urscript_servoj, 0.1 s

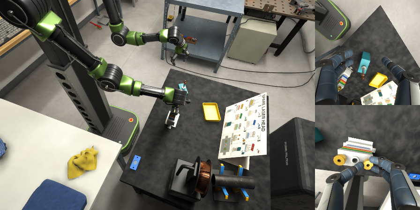R joints -13 29 53 37 -85 83, 601 -37 164, 2 -4 -100, 28 -96 5, 12, tips 0 -16 142, 12 12 144, -12 14 145. L joints 7 3 105 -23 -74 -145, 526 318 254, 0 0 -100, 74 67 0, 66, tips 0 42 145, 12 -41 147, -12 -41 147. Torso joints 844. Base. Camera 660 -607 1054, -16 54 -83, 94 33 4
servoj([-0.2301, 0.5081, 0.9218, 0.6532, -1.4844, 1.4414]) # right
rq_move(230) # right
set_thumb([0.000, -0.016, 0.142]) # right
set_index([0.012, 0.012, 0.144]) # right
set_middle([-0.012, 0.014, 0.145]) # right
servoj([0.1221, 0.0456, 1.8247, -0.4021, -1.2873, -2.5280]) # left
rq_move(122) # left
set_thumb([0.000, 0.042, 0.145]) # left
set_index([0.012, -0.041, 0.147]) # left
set_middle([-0.012, -0.041, 0.147]) # left
set_torso([0.844])
set_base([0.000, 0.000, 0.0000])

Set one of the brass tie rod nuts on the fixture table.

servoj([-0.2498, 0.6561, 0.6643, 0.5023, -1.7352, 0.8469]) # right
rq_move(255) # right
set_thumb([0.000, 0.017, 0.122]) # right
set_index([0.012, -0.014, 0.130]) # right
set_middle([-0.012, -0.016, 0.129]) # right
servoj([0.1212, 0.0477, 1.8222, -0.4029, -1.2875, -2.5273]) # left
rq_move(121) # left
set_index([0.012, -0.042, 0.147]) # left
set_middle([-0.012, -0.042, 0.147]) # left
set_base([0.000, 0.000, -0.0005])
